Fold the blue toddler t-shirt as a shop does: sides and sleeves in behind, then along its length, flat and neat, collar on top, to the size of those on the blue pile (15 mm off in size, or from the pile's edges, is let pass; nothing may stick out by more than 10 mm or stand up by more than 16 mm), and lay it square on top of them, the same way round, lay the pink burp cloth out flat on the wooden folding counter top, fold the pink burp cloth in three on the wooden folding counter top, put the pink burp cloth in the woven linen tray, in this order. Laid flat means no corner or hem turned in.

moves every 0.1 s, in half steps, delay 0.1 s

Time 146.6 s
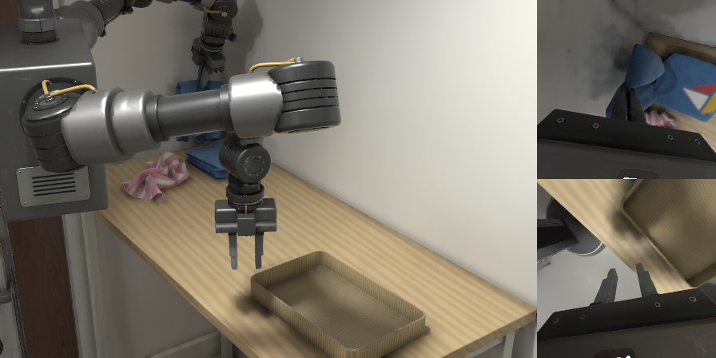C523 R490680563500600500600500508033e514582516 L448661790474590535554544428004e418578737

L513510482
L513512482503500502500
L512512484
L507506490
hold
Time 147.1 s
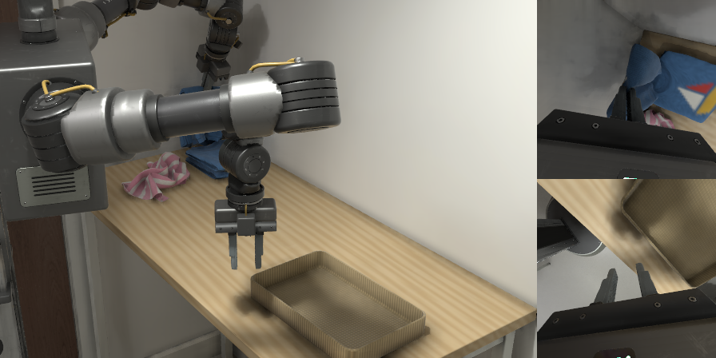C523 R490680563500600500600500508033e514582516 L451664786472589537553547429004e421579736

L498500499
hold
hold
hold
hold
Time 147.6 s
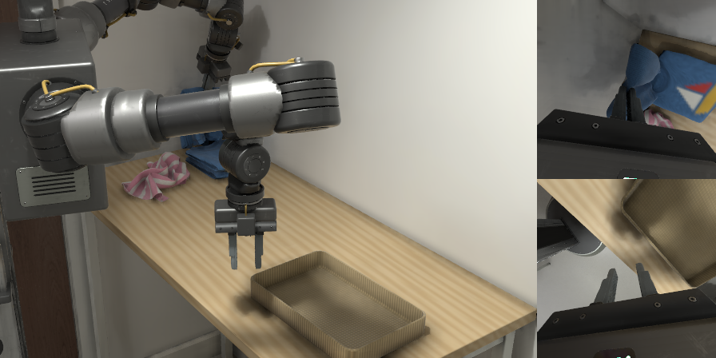C523 R490680563500600500600500508033e514582516 L451664785472589537553546429004e421579736

hold
hold
hold
hold
hold
L503502495503500502500
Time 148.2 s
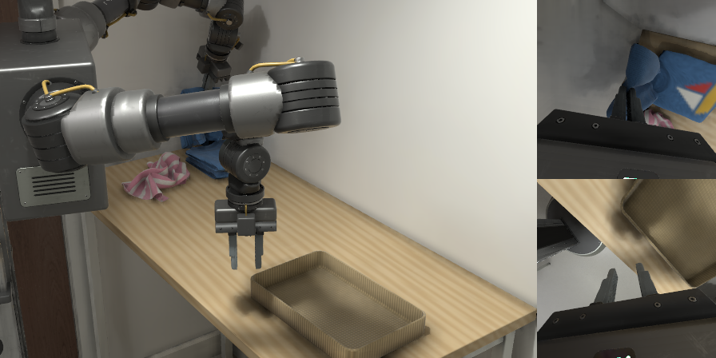C523 R490681563500600500600500508033e514582516 L451664785472589537553546429004e421579736

L508506489
L513510482505500503500
L515512479505500503500
L515514479505500503500
L515514479
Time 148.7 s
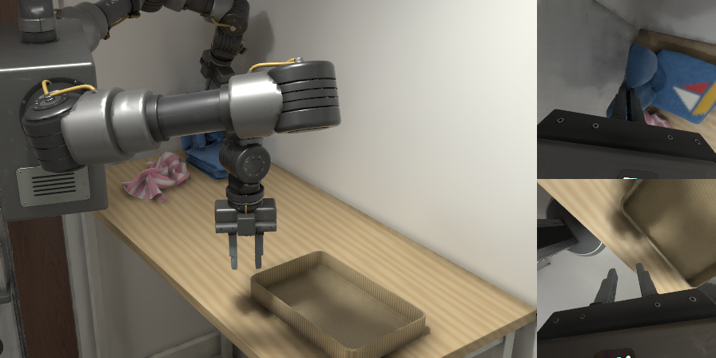C523 R490681563500600500600500508033e514582516 L454667782470587540552550431004e424580735

L515516476503500502500
L517518476505498503500
L517520476
L517520476504500505500
L513516478
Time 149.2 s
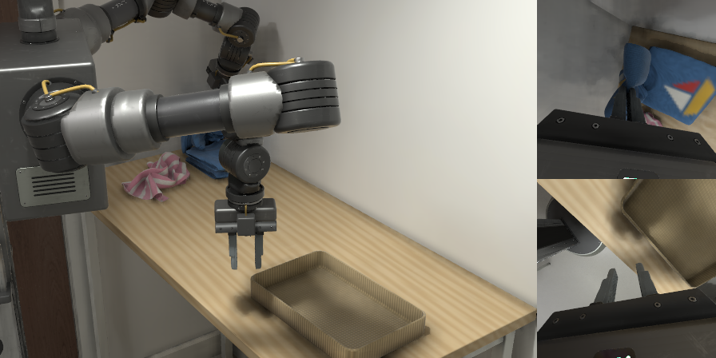C523 R490681563500600500600500508033e514582516 L458671776468585543551553433004e430583732

L510514483503500502500
L506508492
hold
L500500500
hold
hold
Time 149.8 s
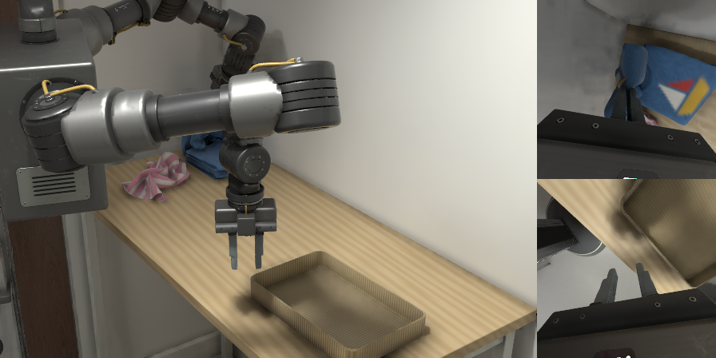C523 R490681563500600500600500508033e514582516 L460674773467583544550555434004e434585731

L500498500502500501500
hold
L501500498
L505502493502500501500
L509502487503500502500
L515504479505500503500
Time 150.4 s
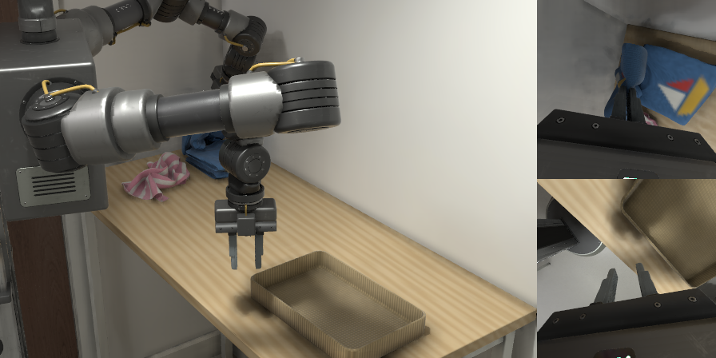C523 R490680563500600500600500508033e514582516 L461674772466583545550556434004e435586730

L518504474505500503500
L518506471505500503500
L518508471503500502500e529506479
L518510471503500502500e531508478
L520510472503500502500e529506476
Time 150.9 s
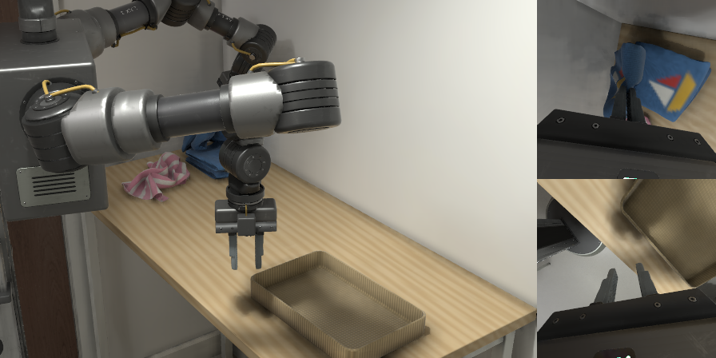C523 R490680563500600500600500508033e514582516 L465676766464580548548560436004e441587726

L518512474505500503500
L517514476505500503500
L517518476505500503500
L516520477503500502500
L513522478503500502500
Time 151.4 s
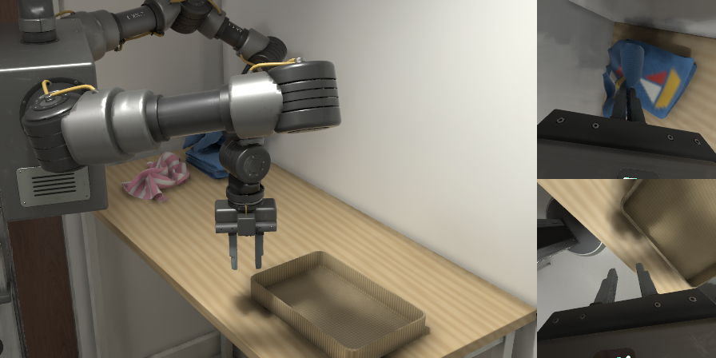C523 R490681563500600500600500508033e514582516 L470680759462577551546564438004e448590720

L515522479503500502500
L512524479505500503500
L513524482505500503500
L510526485505500503500
L509528487
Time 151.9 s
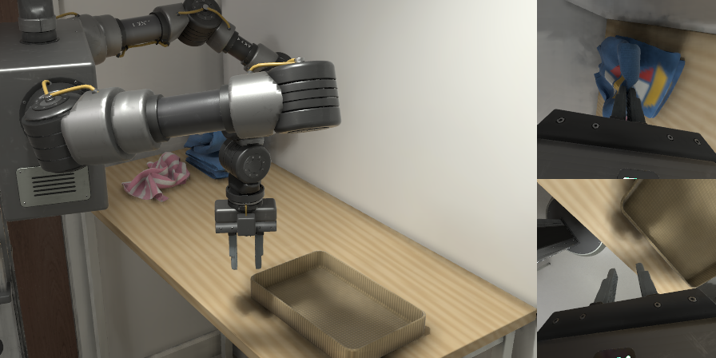C523 R490681563500600500600500508033e514582516 L474686754460574553545567441004e455597714

L506532487503500502500
L508534489
L508536489503500502500
L507534490503500502500
L506528492503500502500
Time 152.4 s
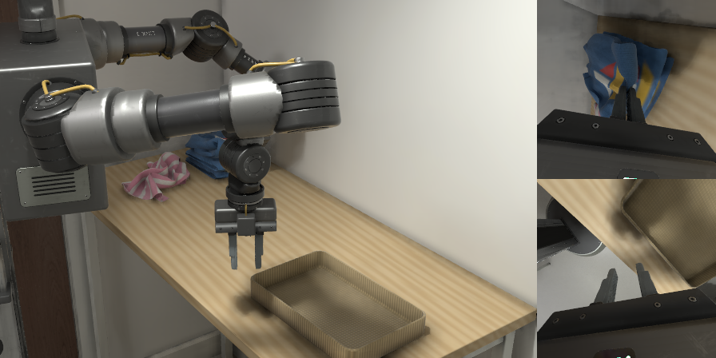C523 R490680563500600500600500508033e514582516 L476694752458572555543569442004e459605708

L505520493504500501500
L501512496
hold
hold
hold
L498486503497500498500
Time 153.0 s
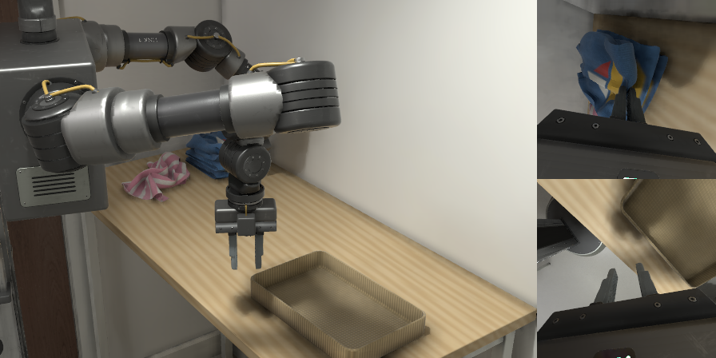C523 R490680563500600500600500508033e514582516 L476698750458571556543571444004e461611705

L493472510495500497500
L488456516493500495500
Re500498500 L484450518492500497500e473442538
L485444521493500495500e471436538
L485440521493500495500
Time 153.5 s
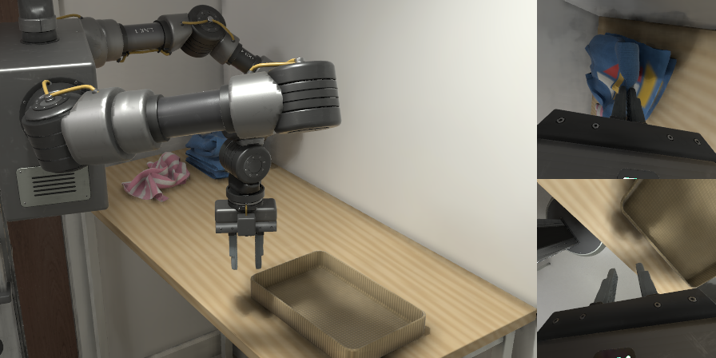C523 R490681563500600500600500508033e514582516 L474691753460574553545567441004e456601712

L485440521493498495500
L484442518492498494500
L484442518492500494500
L486442520490500493500
L486442520489500492500
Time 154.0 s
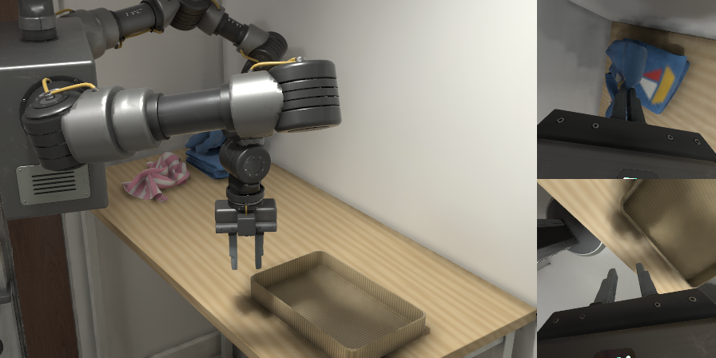C523 R490681563500600500600500508033e514582516 L471676758464580548548560436004e447587721

L486442520489500492500
L486442517489500492500
L485442514489498492500
L487446508487500491500
L490450503487502491500
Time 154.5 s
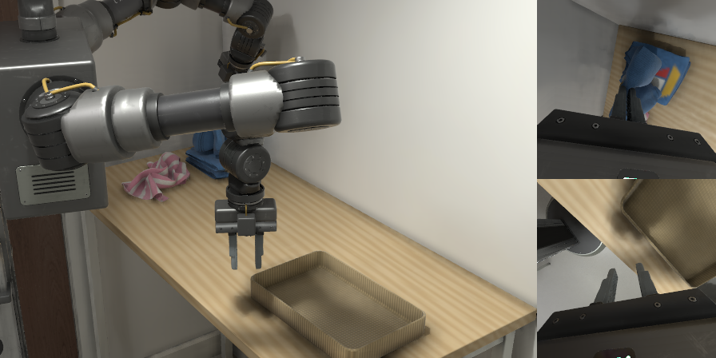C523 R490681563500600500600500508033e514582516 L467661763470587540552550431004e435575728

L495452494486510492500e458458507
L498452482486520492500
L500450468485528494500
L503450458485530494500
L506458453483528493500
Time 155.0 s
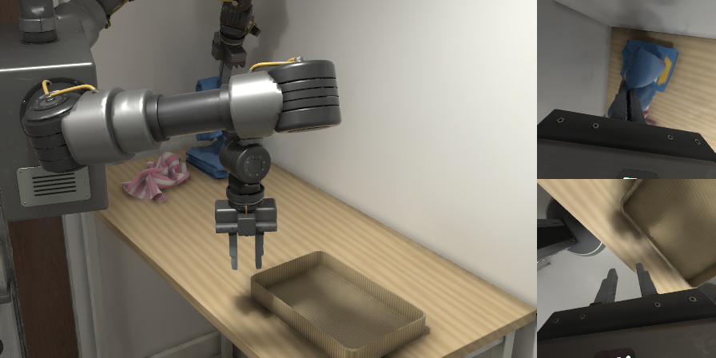C523 R490681563500600500600500508033e514582516 L466648760481593532546537419004e423565730

L510464448483528493500e464466499
L511472446483528493500e470462494
L514478446485528494500e476472495
L514488446488530496500e487486498
L515494447492534501500
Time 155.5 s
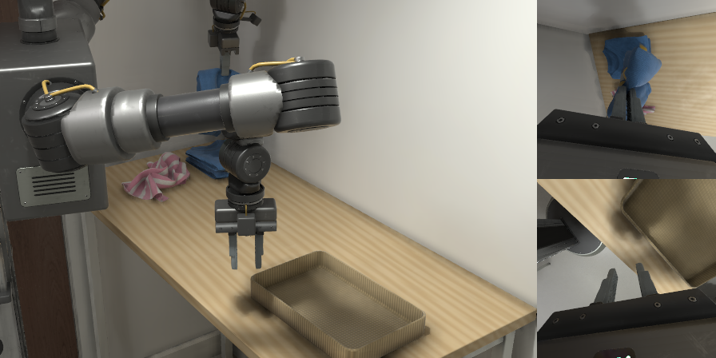C523 R490680563500600500600500508033e514582516 L468640747494597522525523406004e414557730

L518498447493534503500
L522498442493534503500
L523498436493536503500
L523498433493536503500
L525498430494534501500e524486480
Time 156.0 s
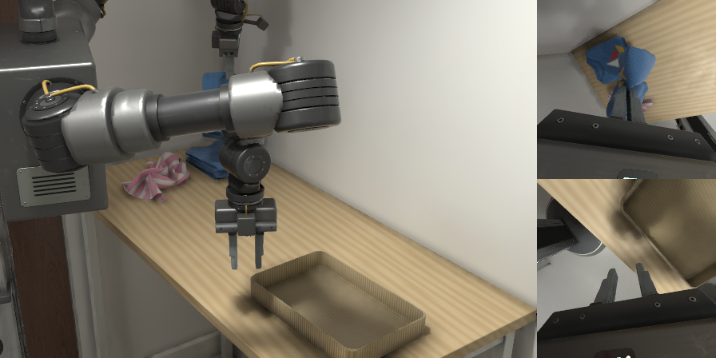C523 R490681563500600500600500508033e514582516 L473639733498599517496517402004e416555728

L527498431494534501500
L528496429495534504500
L529498428495536504500
L529498428493534503500
L529498428493536503500
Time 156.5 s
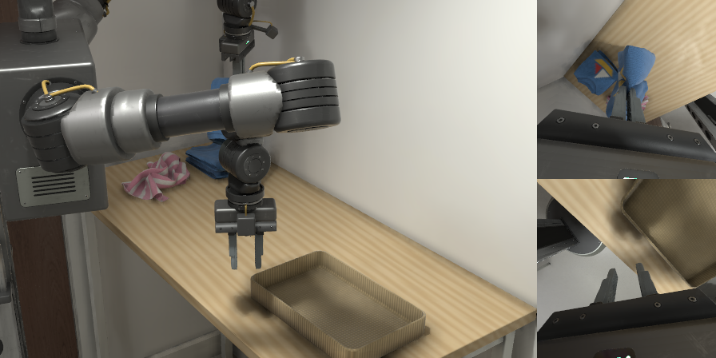C523 R490680563500600500600500508033e514582516 L480639715500599513466512407004e424552723

L528500429493534503500
L527500431494534501500
L526498432494534501500
L525498437493534503500
L524500441495534504500
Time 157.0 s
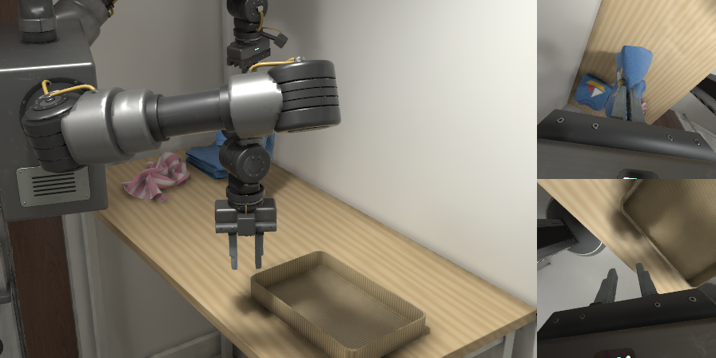C523 R490681563500600500600500508033e514582516 L488638697502600508439507421004e433551716

L523498443493536503500
L521498449494536501500
L518498454494534501500
L513500460495534504500
L510500468493532503500e515494479
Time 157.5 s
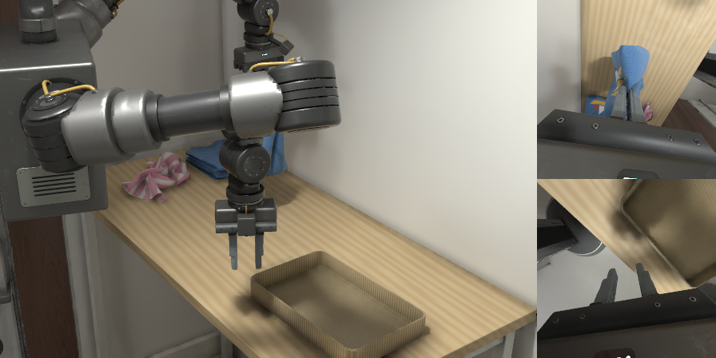C523 R490681563500600500600500508033e514582516 L494638683501600502418502443004e440550709

L507498480497522500500
hold
hold
L499500502
hold
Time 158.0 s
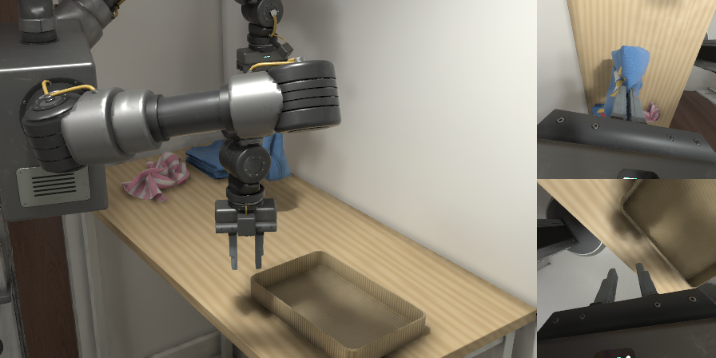C523 R490681563500600500600500508033e514582516 L495638678500600500410500457004e442549706

hold
hold
hold
hold
hold
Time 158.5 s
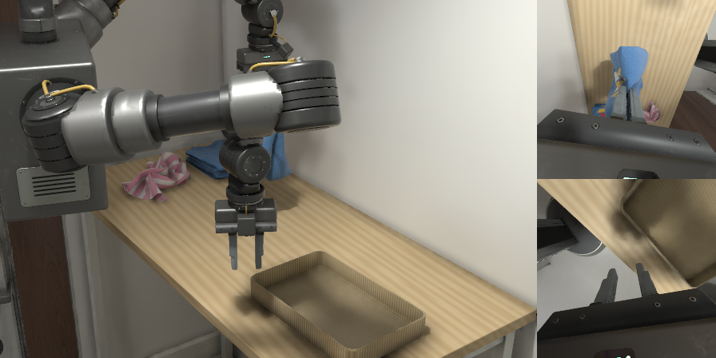C523 R490681563500600500600500508033e514582516 L495638678500600500410500457004e442549706

hold
hold
B497500502
B488500509
B475500519
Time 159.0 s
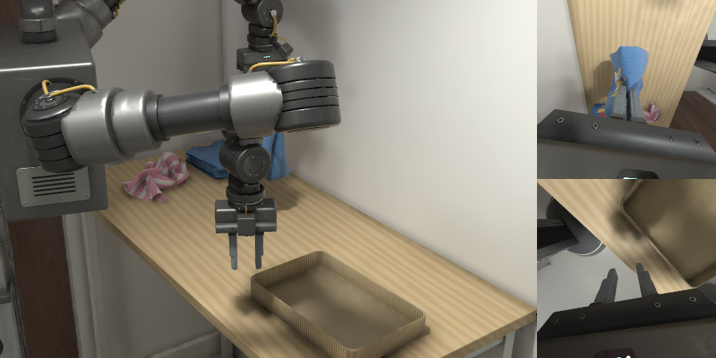C523 R490681563500600500600500508033e514582516 L495638679500600500410500457004e442549706

B462499529
L487494501 B451498537
R490496500 L487494501 B442498542
R494498501 B438498544
L500498497500500500500 B436497546
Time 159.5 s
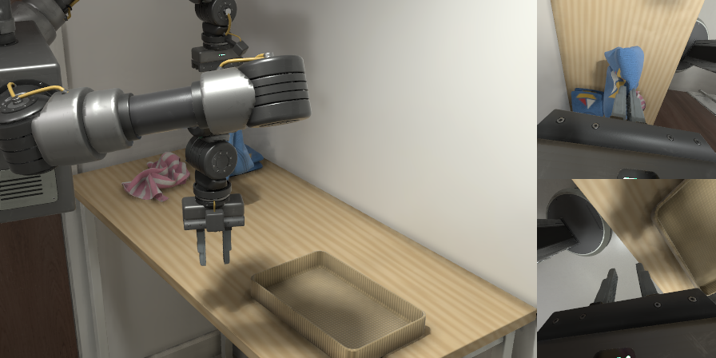C523 R471680568500600500598500519033e501582523 L464638683500600500415500447004e408549704

B437497547
B441498542
B449498536
B459499530
L507502500 B472499520
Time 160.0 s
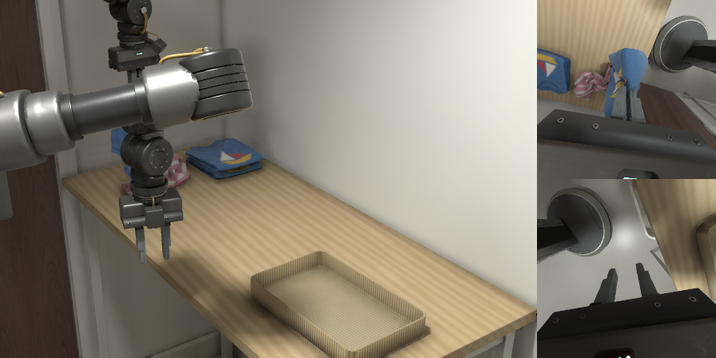C523 R443680570500600500594500534033e480582531 L417638682501600500425500434004e359549695

B485500510
R509504501
L509504501
hold
R498498499
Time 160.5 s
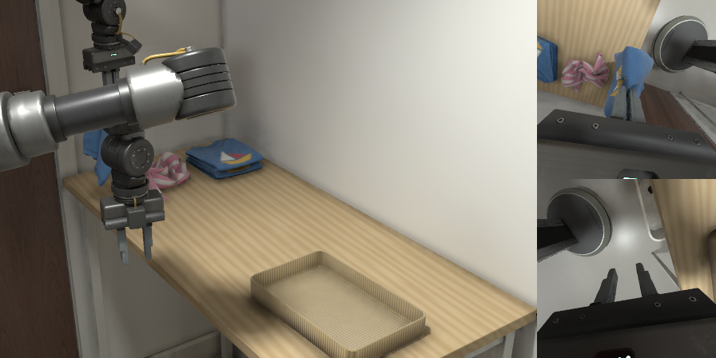C523 R437681569500600500593500538033e474582532 L407638681500600500427500431004e348549691

hold
hold
hold
hold
hold
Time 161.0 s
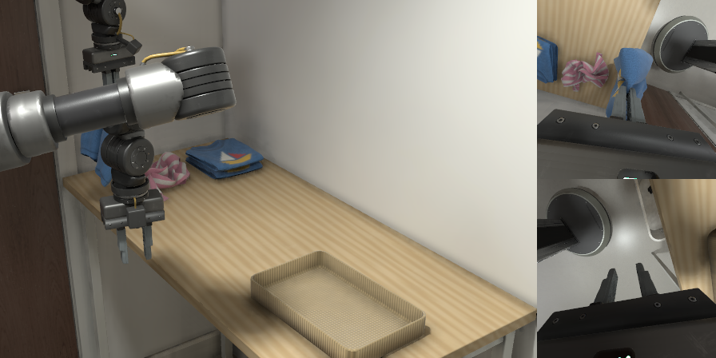C523 R437680569500600500593500538033e474582532 L407638681500600500427500431004e348549691

hold
hold
hold
hold
hold
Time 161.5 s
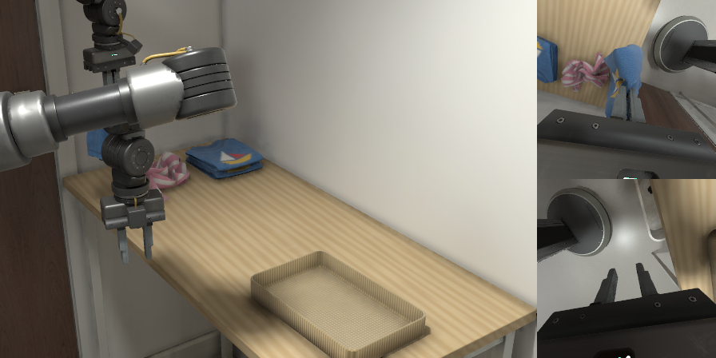C523 R437680569500600500593500538033e475582532 L407638681500600500427500431004e348549691

hold
hold
hold
hold
hold
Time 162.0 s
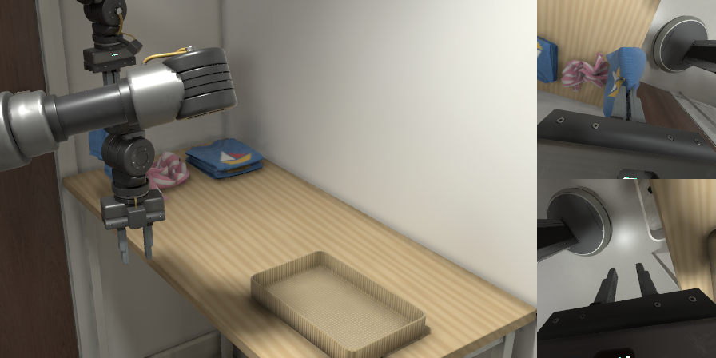C523 R437680569500600500593500538033e475582532 L407638681500600500427500431004e348549691

hold
hold
hold
hold
hold
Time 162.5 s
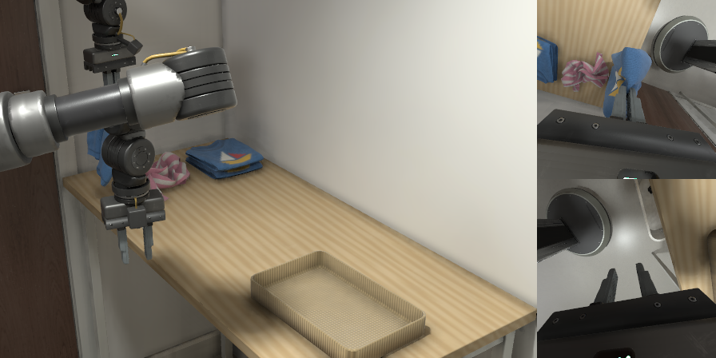C523 R437680569500600500593500538033e475582532 L407638681500600500427500431004e348549691

hold
hold
hold
hold
hold
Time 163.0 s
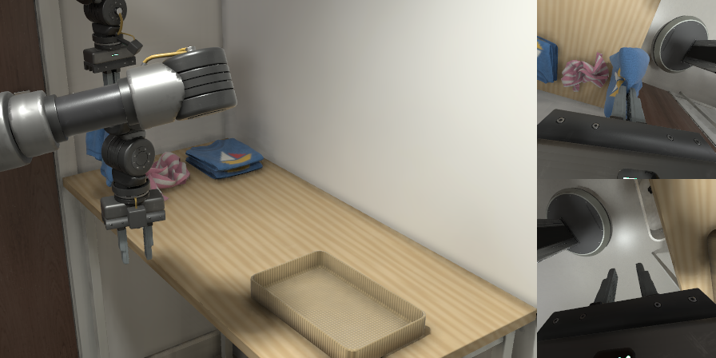C523 R437681569500600500593500538033e475582532 L407638681500600500427500431004e348549691

hold
hold
hold
hold
hold
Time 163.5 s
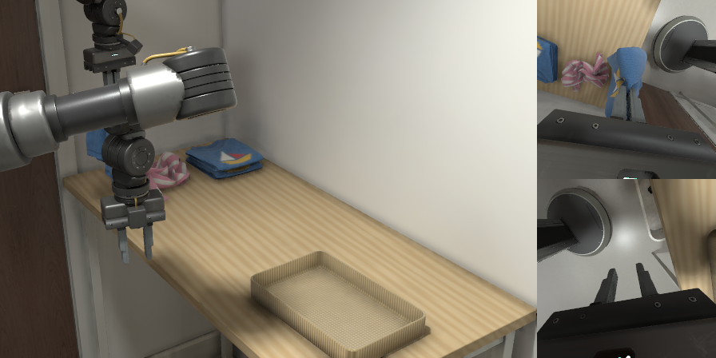C523 R437681569500600500593500538033e475582532 L407638681500600500427500431004e348549691

hold
hold
L505500496500508500500
L513500492500516500500
L518502488501524498500
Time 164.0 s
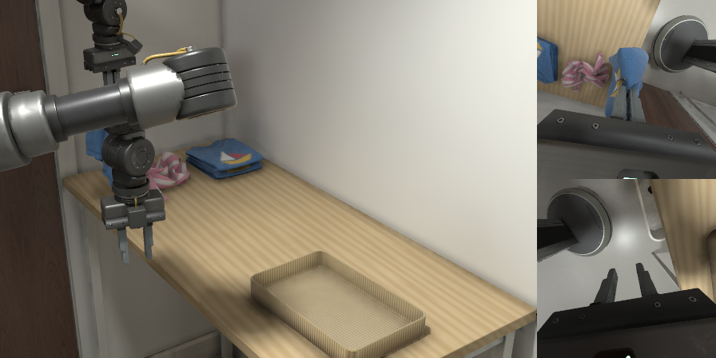C523 R437680569500600500593500538033e475582532 L408638681500600500426500433004e348549691

L521502488501530498500
L522502486501536498500
L524500483501540498500
L527500482502540497500
L528502481504542498500
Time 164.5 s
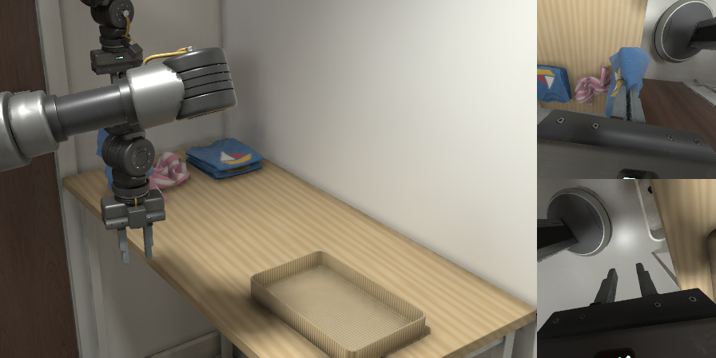C523 R437681569500600500593500538033e475582532 L413639677501600501410501455004e353549687

L531502480503542500500
L532502479501540498500e528492471
L534502480501540498500e528494471
L534502480504540498500
L535502478504540498500
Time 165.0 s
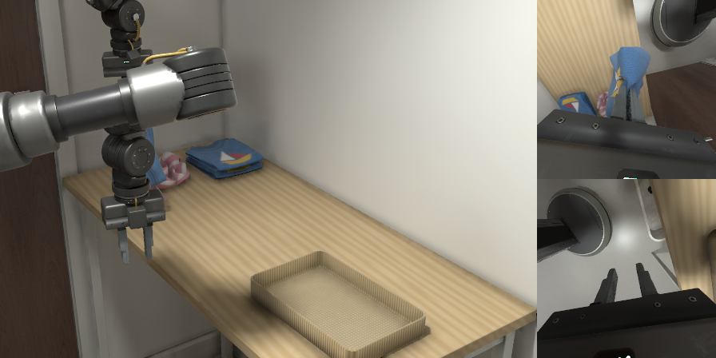C523 R437681569500600500593500538033e475582532 L421639672503600502401503490004e360548681

L536504477503540500500e532514483
L535504478503540500500
L537504479503540500500
L537502479503542500500
L535504478503542500500
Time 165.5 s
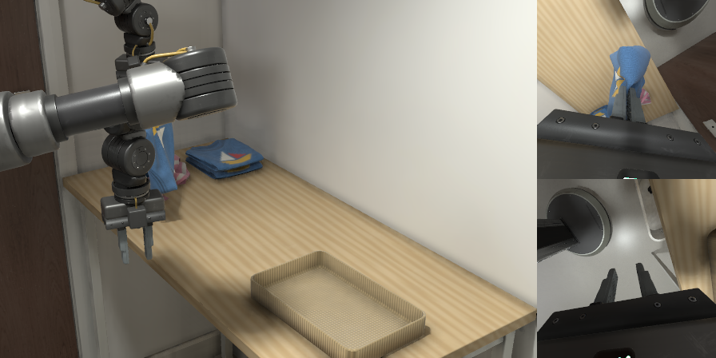C523 R437681570500600500593500538033e475582532 L430640667504600503404503526004e368550675

L534504480504540498500
L534504483504540498500
L533504484503540500500e525514479
L532504486503540500500e525516479
L531504488504540501500
